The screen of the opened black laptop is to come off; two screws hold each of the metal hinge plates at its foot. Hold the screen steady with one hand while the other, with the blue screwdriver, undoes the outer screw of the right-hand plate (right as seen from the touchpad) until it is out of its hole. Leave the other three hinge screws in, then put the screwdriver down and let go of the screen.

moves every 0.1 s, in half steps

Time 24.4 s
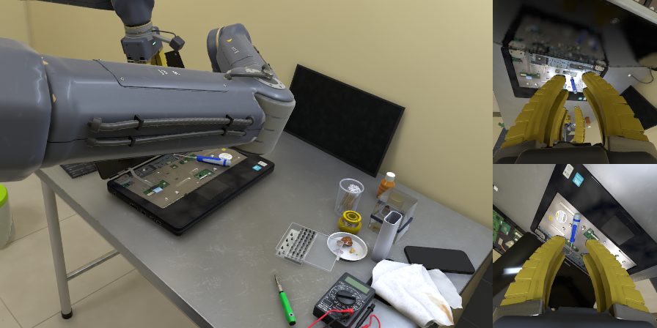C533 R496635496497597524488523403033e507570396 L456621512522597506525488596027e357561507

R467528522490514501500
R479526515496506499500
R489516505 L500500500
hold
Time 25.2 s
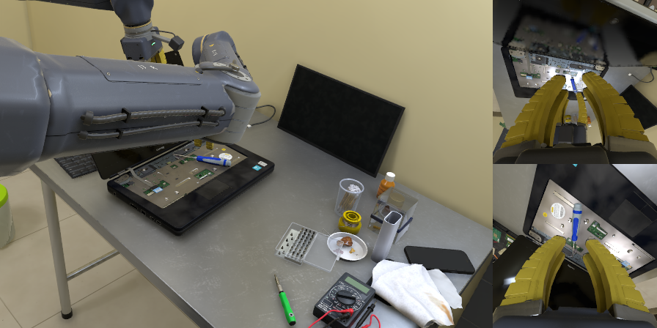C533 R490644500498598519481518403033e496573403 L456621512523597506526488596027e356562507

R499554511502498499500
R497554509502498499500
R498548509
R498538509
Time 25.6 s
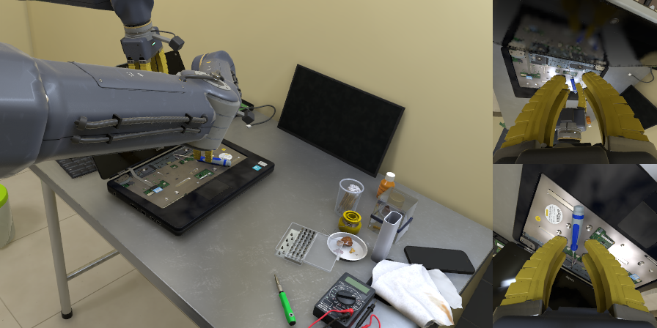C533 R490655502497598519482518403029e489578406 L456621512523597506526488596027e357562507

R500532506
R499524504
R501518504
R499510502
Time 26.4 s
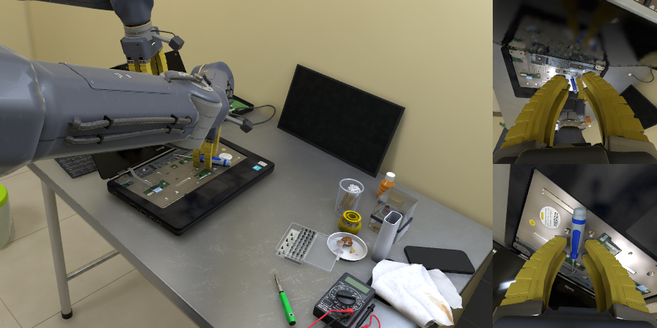C533 R490660503497598519482518403029e483580409 L456621512523597506526488596027e356562507

hold
hold
hold
R501504502502500499500
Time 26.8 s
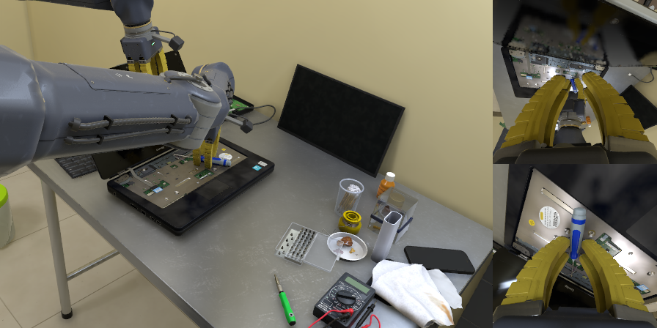C533 R490661503497598519482518403017e483580409 L456621512523597506526488596027e356562507

hold
hold
hold
R499504498500500500494
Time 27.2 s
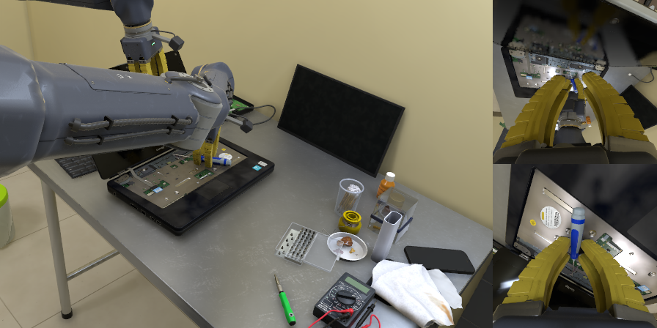C533 R490660503497598520482519403014e483580409 L456621512523597506526488596027e356562507

hold
hold
hold
hold
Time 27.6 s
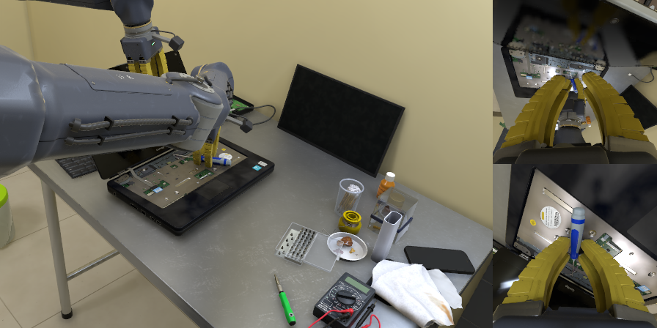C533 R490660503498598520482519403014e484580408 L456621512523597506526488596027e356562507

hold
R500504500498500501504
hold
hold
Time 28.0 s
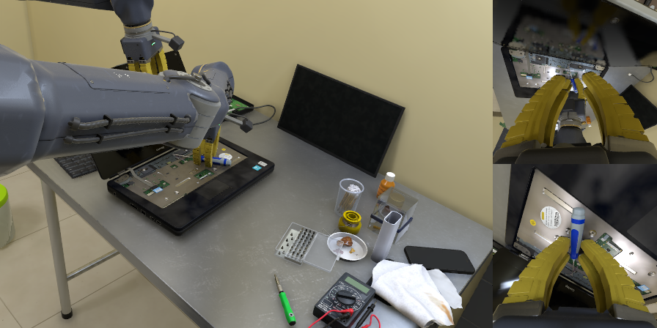C533 R490660503498598519482518403014e483580409 L456621512523597506526488596027e357562507

R501490498 L500498500500500500509
R501474498502498501500 L502494501
R503458497504492501500 L506486500498502501500
R503450495508484500500 L510478499
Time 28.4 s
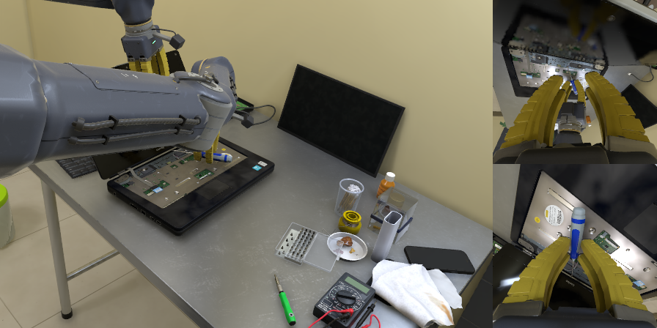C533 R490656503497598521485520403014e488579406 L457620512523597505526489596037e357561507

R505444490518466499500 L516468499501502502500e519488501
R506444486529448498500 L522458498501504502500
R508446483538438493500 L527452492
R505450482541436490500 L528452490498504501500
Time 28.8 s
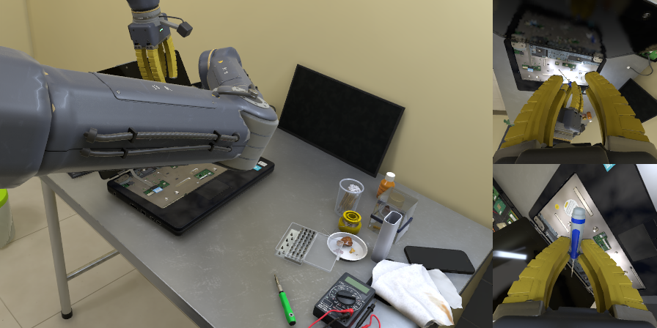C533 R491644500491592537518538409014e506578393 L461612512522597504529489595037e362557508

R504456480544436485500 L531452486498504501500
R507460481546436480500 L531456485499504502500
R505464482547440476500 L532460480
R505466482548444473500 L533462478500502500500
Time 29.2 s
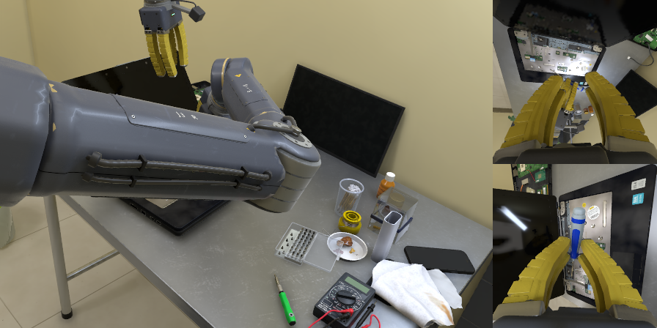C533 R492635496482579559561556444014e519582376 L468602508521598503531491595037e369551507

R505468482552446470500 L534466473500504500500
R504470480553450468500 L533470471499504502500
R503472480554454463500 L535476469499504502500
R503474482555458461500 L535478469
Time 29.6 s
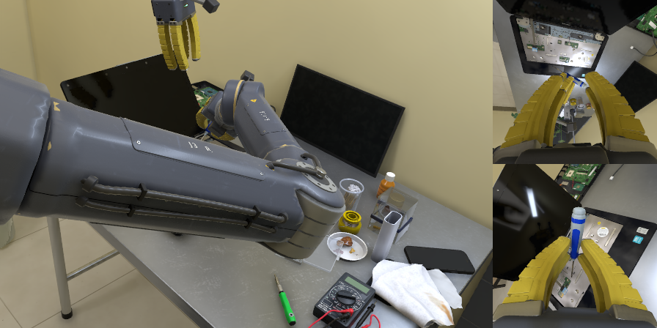C533 R493628492473558577587549493014e525587362 L475595502520598502534491594037e377546506

R503474482555464459500 L533484465500502500500
R503476482553470459500 L533490465498504501500
R500482485544476466500 L528496469
R499488490536482473500e508502479 L522500475
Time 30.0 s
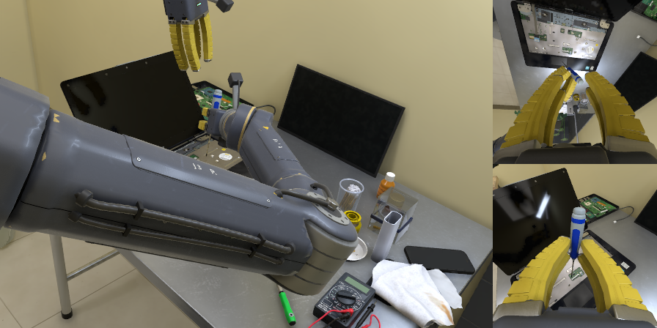C533 R494623488468536588595517528014e527591352 L482593495520598500536492593037e385544503

R498490494532486474500 L518502478500502500500
R502490493530490474500 L518504478
R500492494532490474500 L520510477
R500494494529492477500 L521518479
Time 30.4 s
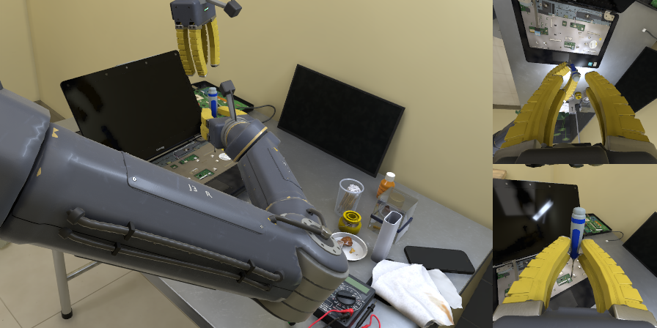C533 R494620487465521591592491537014e523600348 L486594490520598500537492593037e390545502

R499498498519496486500 L518526482
R500500500508498493500 L513524488
L505514494
L501504498500502500500
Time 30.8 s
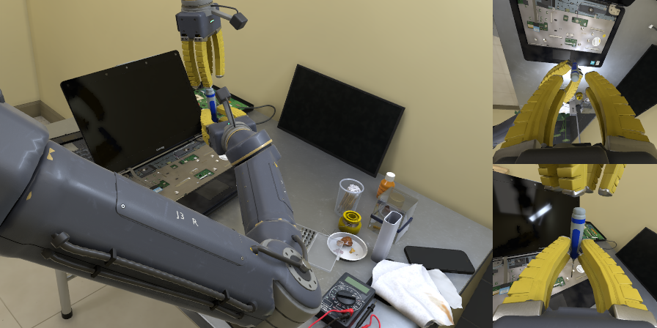C533 R494620487465516592591482538014e518606346 L489598487520598500537492593037e392548500

hold
hold
L504514501
L508528500e507526494
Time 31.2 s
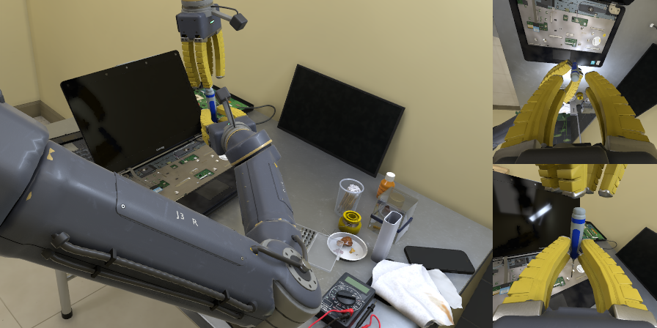C533 R494620487465516592591482538014e518606346 L489599487520598500538492592037e393548500

L510538499
L508540500
L506538500
L506532500
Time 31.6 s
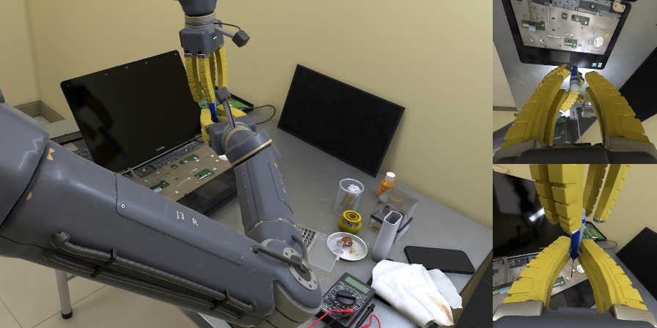C533 R494620487465516592591482538014e518606346 L491608487519598500538493592037e394554499

L506524498
L504516499
L502510499
hold
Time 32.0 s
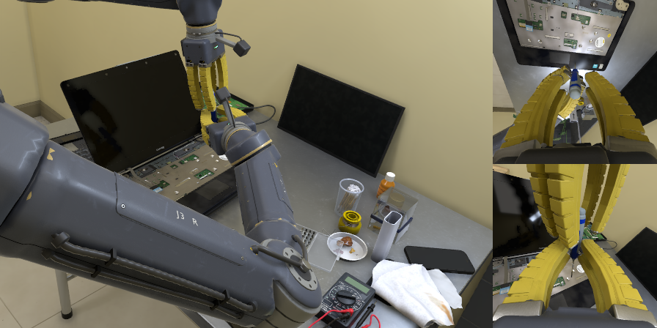C533 R494620487465516592591482538014e518606346 L492612487520598500538492592037e395557498

L500500500
hold
L500500500500500500463
L500500500
hold
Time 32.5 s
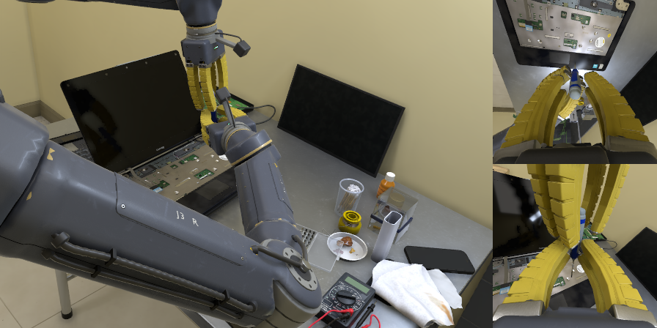C533 R494620487465516592591482538014e518606346 L492612487520598500538492592030e395557498

hold
hold
hold
hold
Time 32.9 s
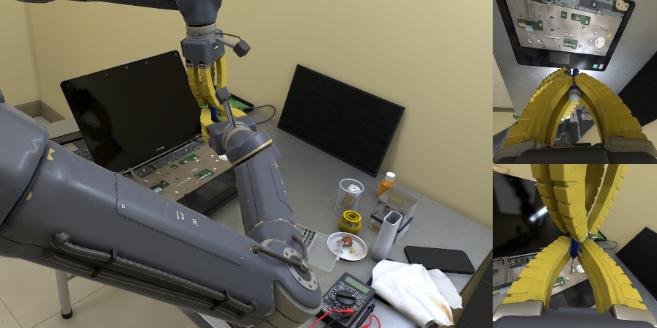C533 R494620487464516592591482538014e518606346 L492612487520598500538492592000e395557498

hold
hold
hold
R500500500500500500522
hold
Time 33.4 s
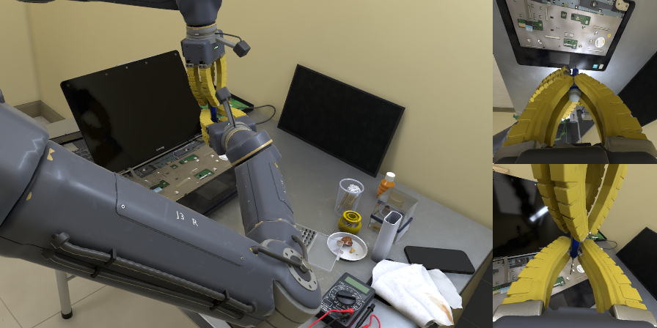C533 R494620487464516592591482538014e518606346 L492612487520598500538492592000e395557498

hold
hold
hold
hold
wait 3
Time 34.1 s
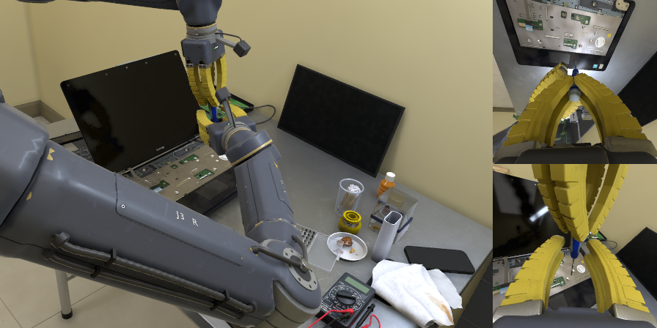C533 R494620487464516592591482538037e518606346 L492612487520598500538492592000e395557498

Re513484500
Re521472502
R500498500e521472502
Re518476503
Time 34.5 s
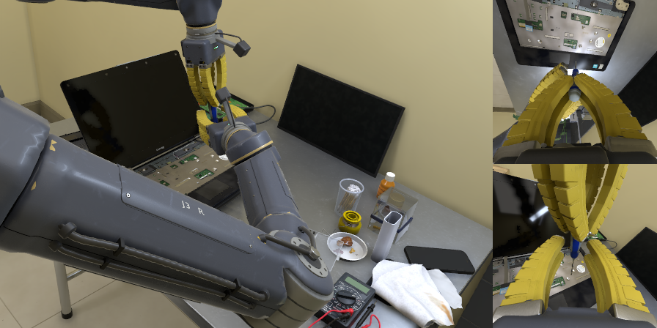C533 R494620487465516592591482538037e522602346 L492612487520598500538492592000e395557498

Re516476504
R503500495500500500509e514480498
R505498475e517484478
R503496453500502500500
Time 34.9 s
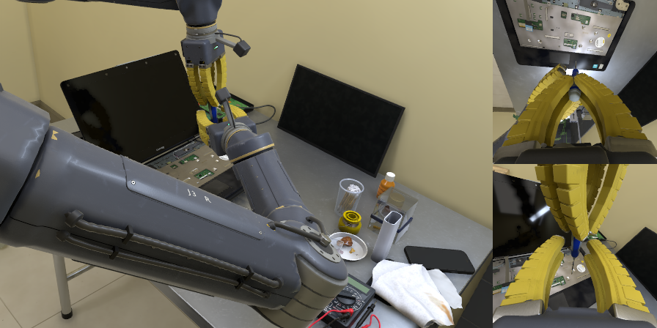C533 R494620484465516592591482538037e525598345 L492612487520598500538492592000e395557498

R489496434499506496500 L499498504500502500500
R470496428500512494500 L499498511502506501500
R452498431500516492500e543426477 L497498526503510503500
R441502440498518492500e525452493 L497498538504514505500
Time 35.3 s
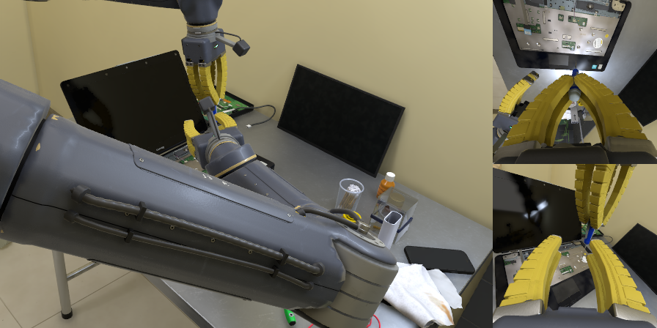C533 R488619470473517595593478530047e534585336 L492611490518598500542492591000e395555498

R426508449495520491500e504490505 L494498552504516505500
R408512456494524487500e483526522 L494500562506518505500
R392514467494526485500 L492504571506520507500
R384512480494526487500 L491506576506522507500
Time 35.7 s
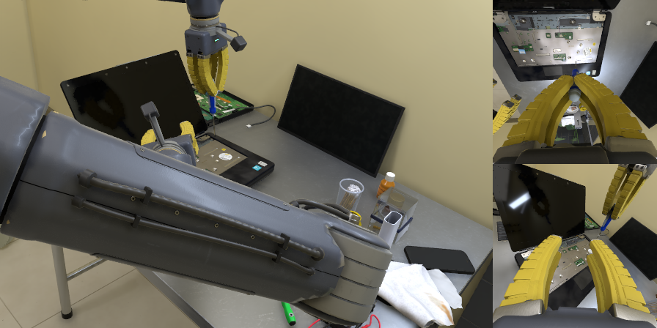C533 R470622460492522597595471515047e532589341 L490612503514599501554491584000e396552498

R381510494496526487500 L493508575506522507500
R381510506496526487500 L493510573506520507500
R382510516495526489500 L492514571504518505500
R382510525495526489500 L491518569504518505500
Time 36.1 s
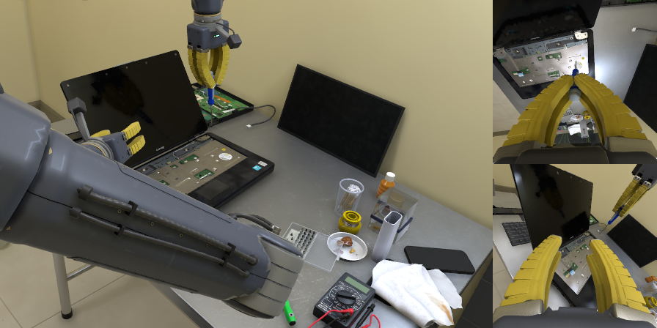C533 R445624460512526596593462499047e511610357 L489614519510600502567492574000e400549497

R386512532495524489500 L492522565506518505500
R395512540495522491500 L495526560506518505500
R409510544498520492500 L496530549504516505500
R429510542498516494500 L497532538504512505500
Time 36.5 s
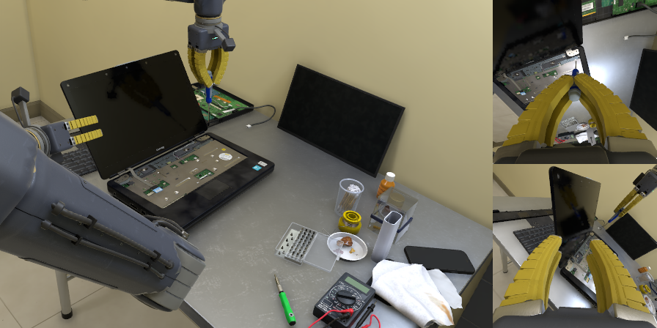C533 R423627468529528591588455486047e479626371 L487620532506600503576494564000e407551492

R451510540496510495500 L498534528504510505500
R472510538 L499538517503506503500
R486508529 L500532508502504501500
R494504514 L501516504
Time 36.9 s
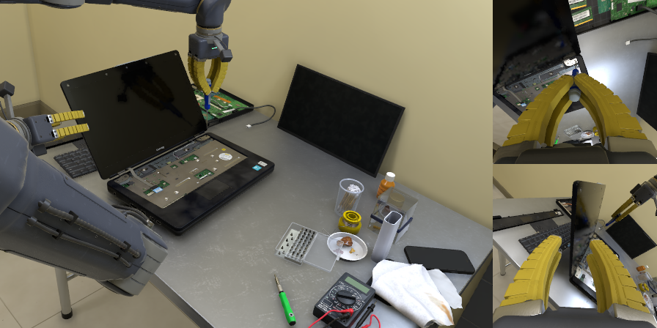C533 R415629475534529590586453482047e467626378 L487627536504600504580494560000e413555488

L500502500
hold
hold
R506504513 L501502498
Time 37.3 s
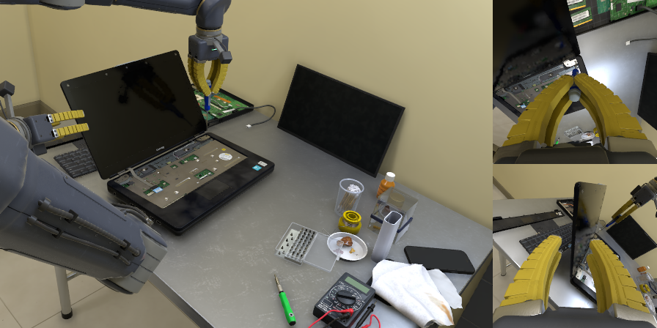C533 R415629476534529590587453483047e467626378 L487627536504600504580494560000e412555488

R512508526e510484518
R514510531e510482520 L501504496498500501500
R511510530e507484517 L501504496
R509506524501500502500e504488513 L501504496
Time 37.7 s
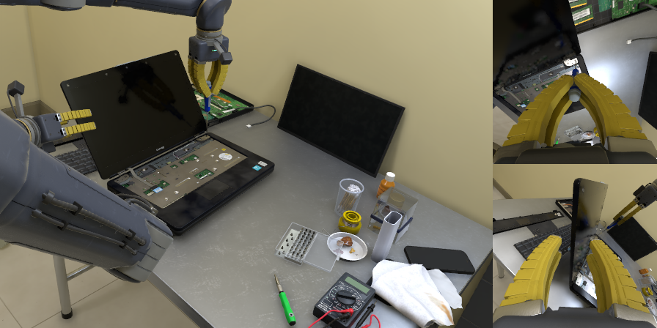C533 R418631482534529590586453482047e469623381 L487628535504600503580495560000e413555488

R508506521 L501504498
R506506515 L499504498
R503504512 L500504500
R502502508
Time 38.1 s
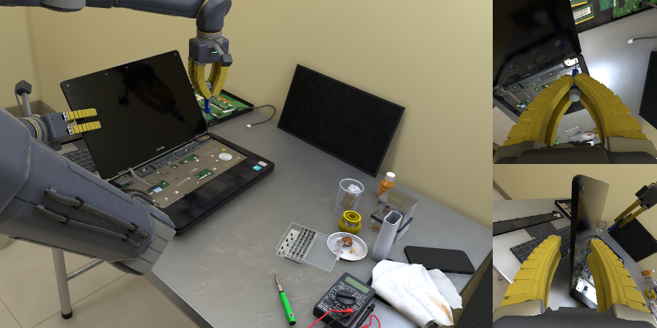C533 R419632485534529590587454482047e470621383 L487629535504600503580495560000e413556487

hold
hold
hold
R500500500500500500460
hold
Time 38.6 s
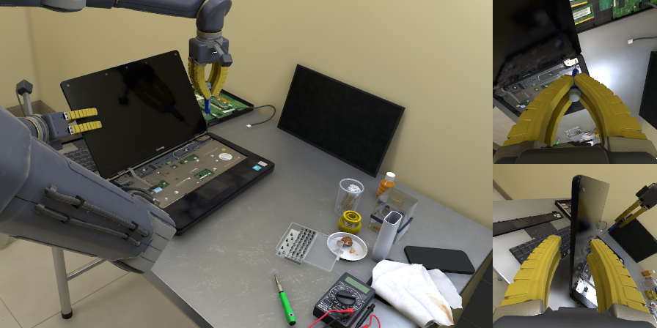C533 R419632486534529590587454482047e470621384 L487629535504600503580495560000e413556487

hold
hold
hold
hold
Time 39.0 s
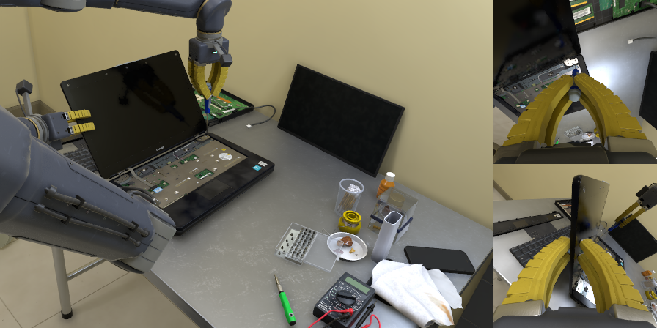C533 R419632486534529590587454482011e470621384 L487629535504600503580495560000e413556487

hold
hold
hold
R500500500500500500496
hold
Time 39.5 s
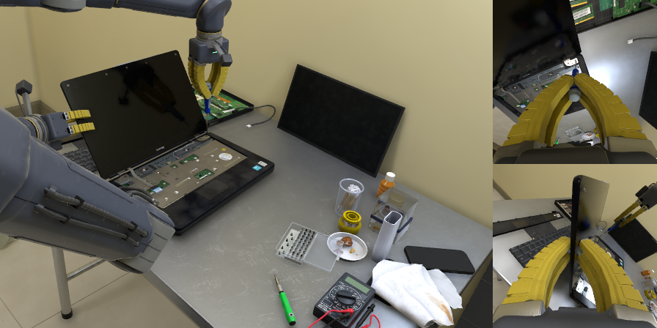C533 R419632486534529589587453482010e469621384 L487629535504600503580495560000e413556487

hold
hold
hold
hold
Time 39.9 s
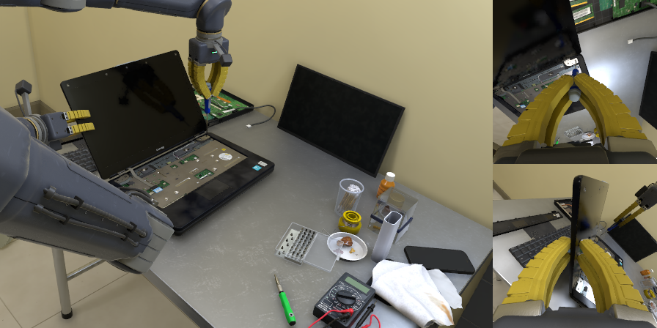C533 R419632486535529589586453482009e469621384 L487629535504600503580495560000e413556487

L499500498
L499502498
L498504499
hold
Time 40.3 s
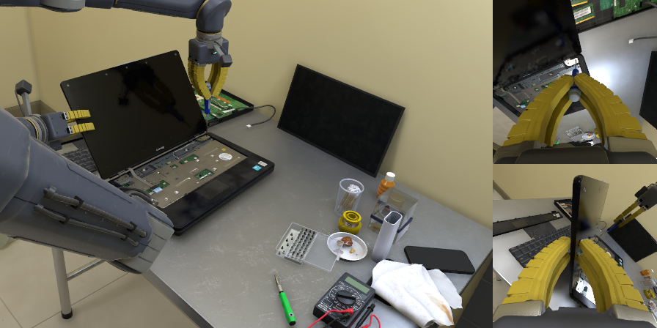C533 R419632486535529589586453482009e469621384 L487629534504600503580495560000e412556488

L500502500
L500502500
L500504500
hold
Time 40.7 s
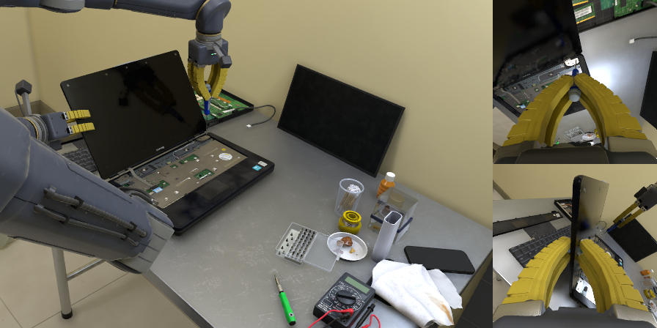C533 R419632486535529589586453482009e469621384 L487630534504600503580495560000e412556488

L500502500
L500502500
L500504500
hold
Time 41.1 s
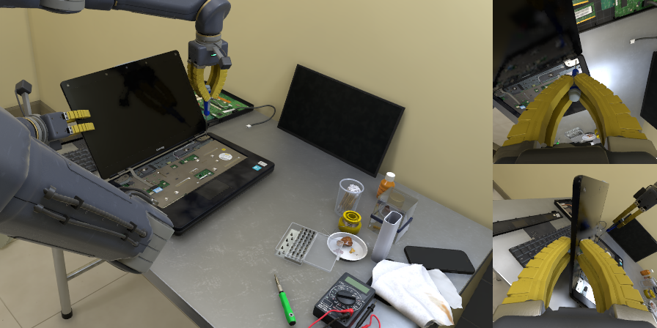C533 R419632486535529589586453482009e469621384 L487631534504600503580495560000e412557488

L502502499
L501502502
L500504500
hold
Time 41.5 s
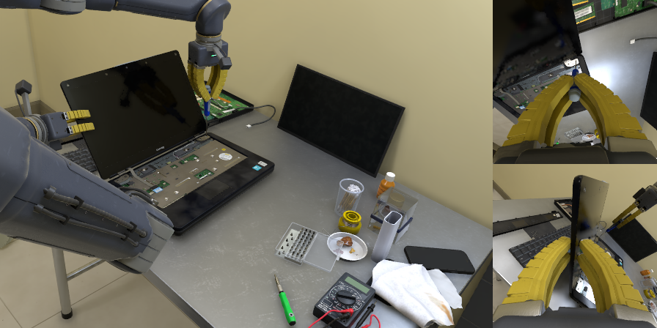C533 R419632486535529589586453482009e469621384 L487631535504600503580495560000e413557487

L500506500
hold
R500500500500500500500 L500500500
R500500500500500500504
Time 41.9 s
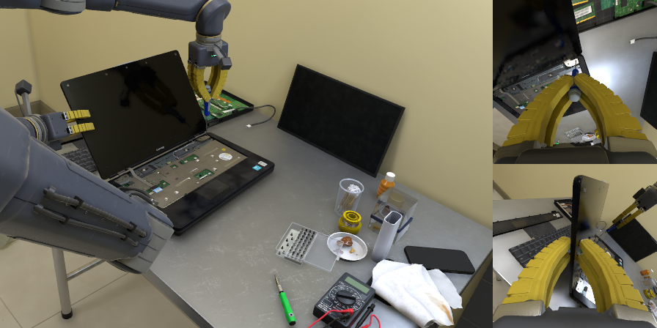C533 R419632486535529589586453481009e469622384 L487631535504600503580495560000e413557487

hold
hold
hold
hold
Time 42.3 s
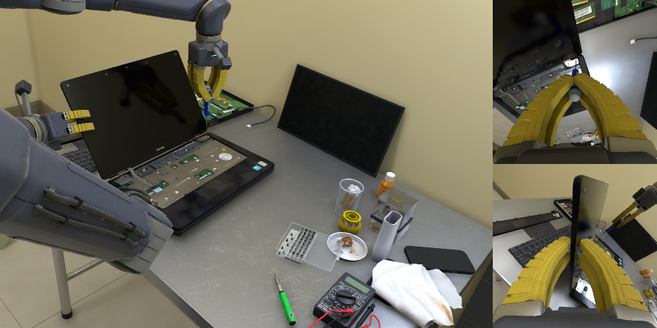C533 R419632486535529589586453481010e469622384 L487631535504600503580495560000e413557487

hold
L500510500
L500516500
L500518500
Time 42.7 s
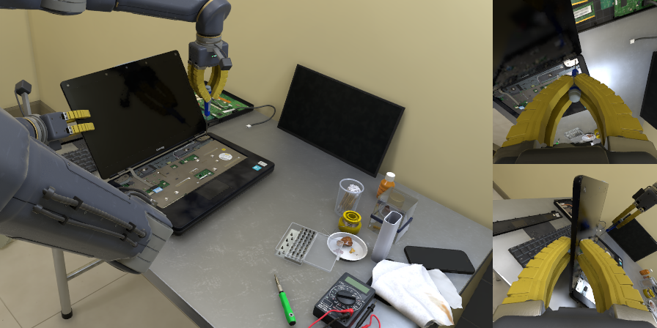C533 R419632486535528589586453481010e469622384 L487631535504600504580494560000e413557487

L498516501498492501500
L498516501496452501500
L498514501496410499500
L498514501498390499500
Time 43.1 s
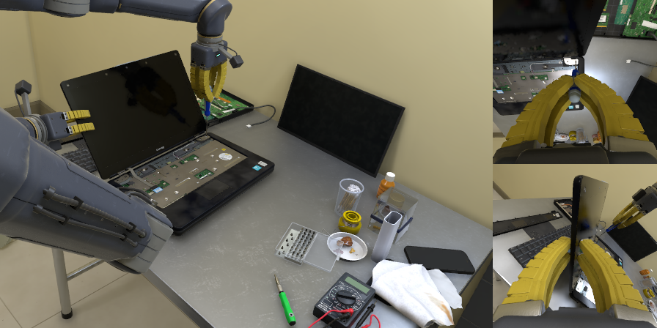C533 R419632486535529589586453481010e469622384 L488631535503600503547495588000e415558485

L497514503497386497500
L499514502495386497500
L499514502495386497500
L498514501497384497500
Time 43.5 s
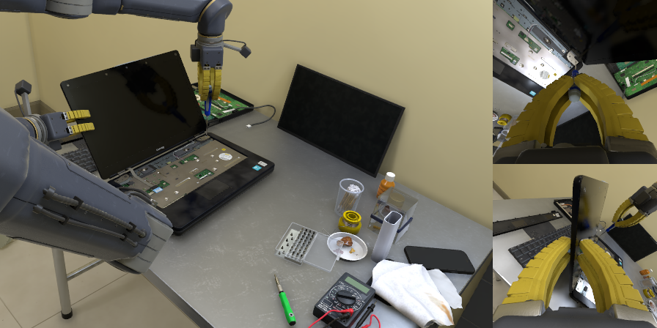C533 R419632486535529589586453481010e469622384 L488631535503600503465498594000e417558484

L496514501497384497500
L497514503495386497500
L499514502495386497500
L498514501495384497500
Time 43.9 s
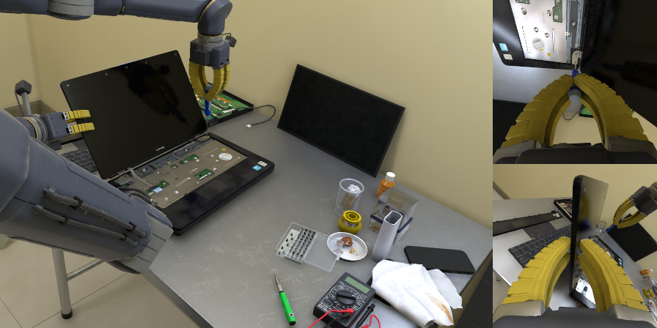C533 R419632486535528589586453481010e469622384 L488631536504600503407502536000e418558483

L498514499497386497500
L498514499498386499500
L496514499495386497500
L498514499495384497500
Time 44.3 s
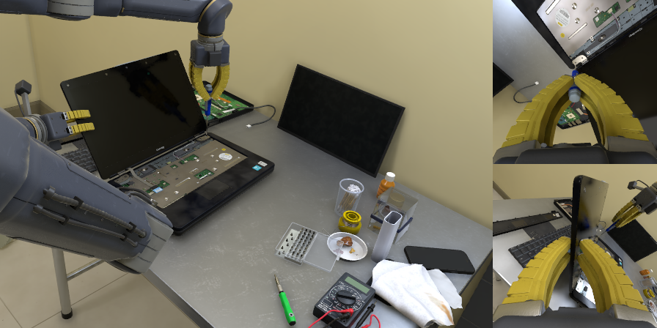C533 R419632486535528589586453481010e469622384 L488631536504600503412505454000e417559483

L496514501495384497500
L498514499495386497500
L496514499495386497500
L498514499495386497500
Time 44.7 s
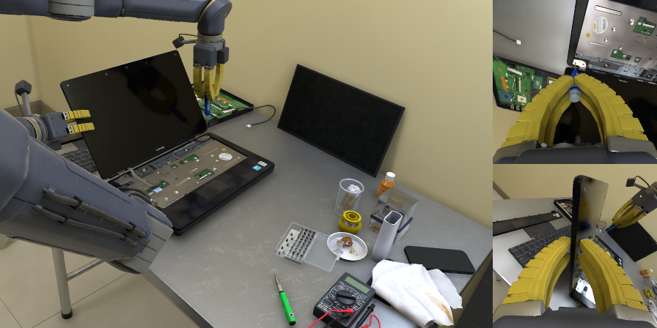C533 R419632486535528589586453481010e469622384 L488631536504600503476504403000e418559483

L497514497495386497500
L497514497496384499500e502518493
L498514499495392497500
L498516499498432499500
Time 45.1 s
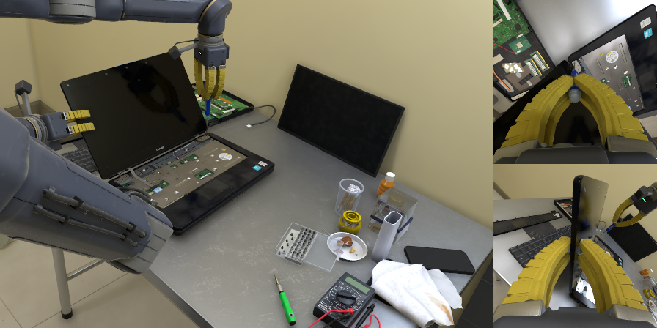C533 R419632486535528589586453481010e469622384 L488631536504600503552501415000e418561482

L496514499
hold
L498514499498498501500
hold
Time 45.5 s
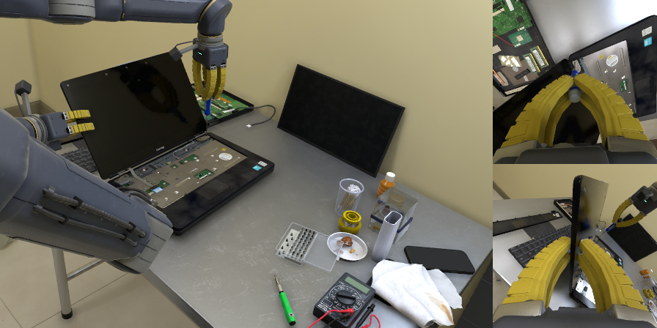C533 R419632486535528589586453481010e469622384 L488631536503600503556501417000e417561483

hold
L500500500500500500500
hold
hold
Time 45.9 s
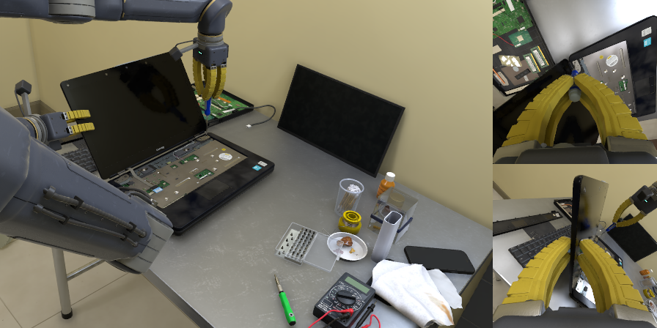C533 R419632486535528589586453481010e469622384 L488631536503600503556501417000e417561483

L500504500
L500500500
hold
hold
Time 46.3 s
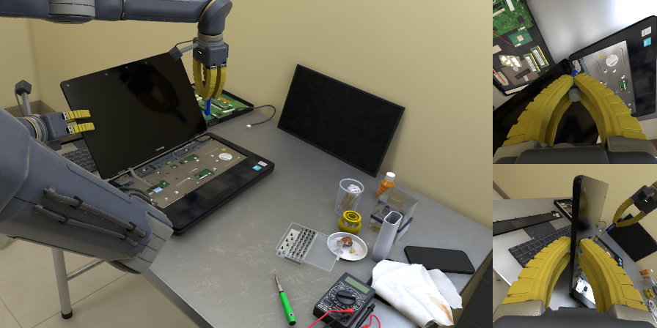C533 R419632486535528589586453481010e469622384 L488631536503600503556501417000e417561483

hold
hold
L500502500500500500510
L500502500500500500504
hold
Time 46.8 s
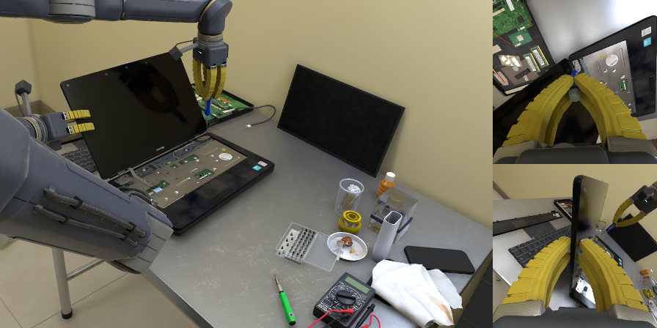C533 R419632486535528589586453481010e469622384 L488631536503600503556501417000e417561483

hold
hold
hold
hold
